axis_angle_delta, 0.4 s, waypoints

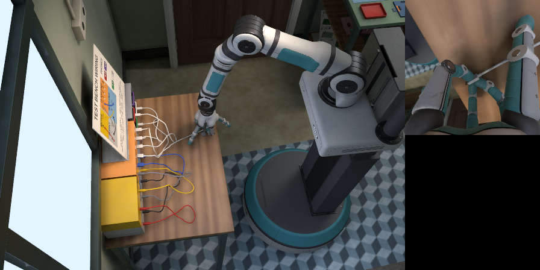R 515 -149 781, 1 0 -100, 36 -93 0, 5, tips 0 -10 132, 105 -34 137, 6 9 133, -6 9 132, -99 -32 140. Base. Camera 626 781 2360, -5 -49 -87, -99 11 0

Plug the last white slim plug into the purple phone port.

position: -1.5 0.0 2.3; rotation: -0.51 -0.65 -0.56 2.6; gripper: 0.0; thumb: 0.0 1.2 -1.1; index: -0.4 0.2 0.4; middle: -0.7 -1.1 -1.0; ring: 0.7 -1.0 -0.9; little: 0.5 0.2 0.4
base: 0.0 0.0 0.0
